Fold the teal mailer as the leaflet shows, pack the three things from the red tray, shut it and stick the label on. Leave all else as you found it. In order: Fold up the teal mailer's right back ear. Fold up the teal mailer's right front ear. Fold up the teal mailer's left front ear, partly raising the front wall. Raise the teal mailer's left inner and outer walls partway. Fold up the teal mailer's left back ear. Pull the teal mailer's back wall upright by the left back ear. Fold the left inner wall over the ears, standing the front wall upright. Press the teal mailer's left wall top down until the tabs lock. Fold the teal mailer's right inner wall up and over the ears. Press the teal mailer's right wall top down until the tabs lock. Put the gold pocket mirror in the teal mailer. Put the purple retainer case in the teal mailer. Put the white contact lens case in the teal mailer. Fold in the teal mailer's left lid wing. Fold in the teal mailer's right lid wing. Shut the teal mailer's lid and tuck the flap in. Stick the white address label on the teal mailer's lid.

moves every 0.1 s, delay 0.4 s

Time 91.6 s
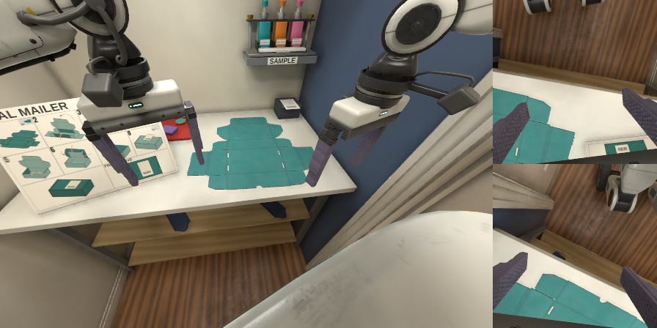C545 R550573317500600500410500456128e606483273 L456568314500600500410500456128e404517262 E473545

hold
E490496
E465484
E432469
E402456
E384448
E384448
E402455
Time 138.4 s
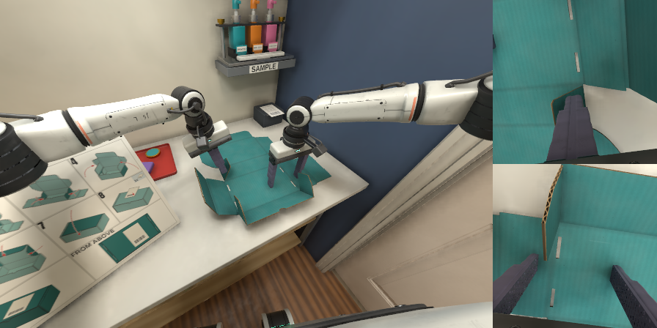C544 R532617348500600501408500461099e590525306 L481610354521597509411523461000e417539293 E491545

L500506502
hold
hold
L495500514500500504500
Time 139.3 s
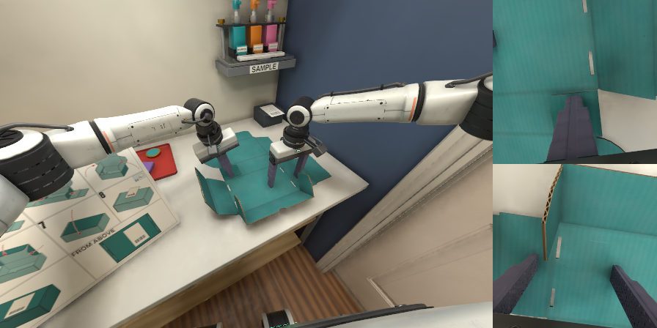C544 R532617348500600501408500461100e590525306 L483615359519598510411522461000e424541295 E491545

L480484506501500510500
L480487491501500509500
L492488480504500507500
L506489473506500504500
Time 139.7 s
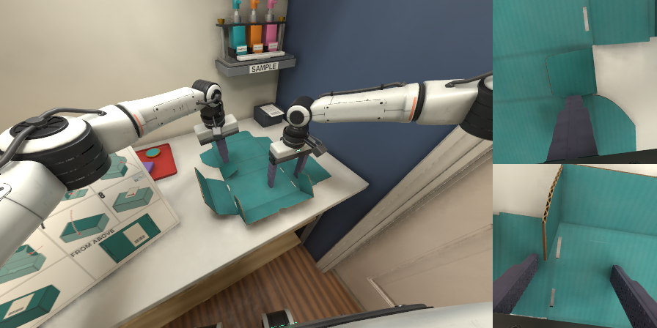C544 R532617348500600501408500461100e590525306 L477608370505599512408509461000e440537296 E491545

L513489470507500503500
L514490469509500504500
L515496468510500505500
L516503467509500505500
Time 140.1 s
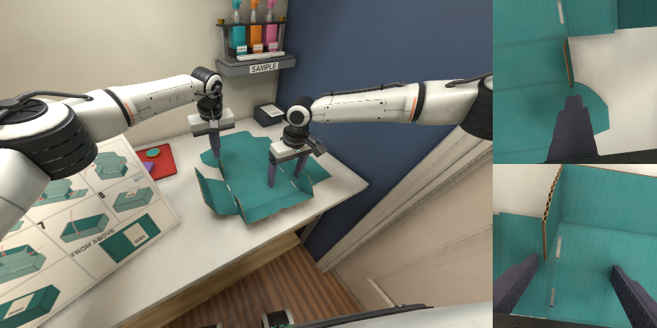C544 R532617348500600501408500461100e590525306 L472601364493598517408500461000e428529295 E491545

L515509469508500504500
L513513472507500503500
L511516477505500503500e510498502
L509517481503500503500e510499502
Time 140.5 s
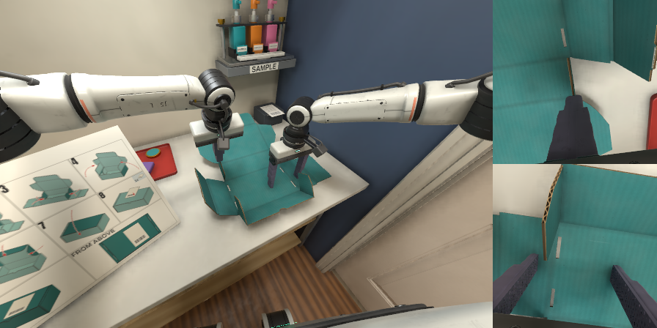C544 R532617348500600501408500460100e590525306 L477595352486593534408501461000e422521292 E491545

L507517486
L505516489
R501501498499499500472 L503515494499500500500
R501477498 L502514498
